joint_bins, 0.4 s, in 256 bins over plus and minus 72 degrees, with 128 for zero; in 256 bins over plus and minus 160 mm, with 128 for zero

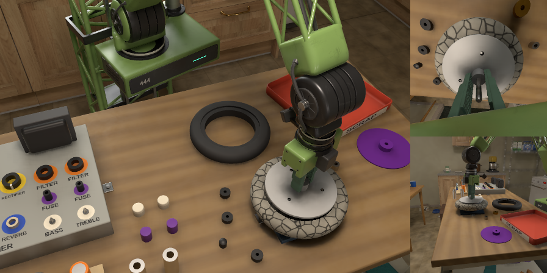R joints 4 33 107 0 40 -9, 805 -47 81, 0 0 -100, -10 100 0, 24. Torso joints 567. Base. Camera 1106 -507 769, -55 40 -73, 58 81 0

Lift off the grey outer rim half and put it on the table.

128 127 127 128 129 111 1 128 128 128 128
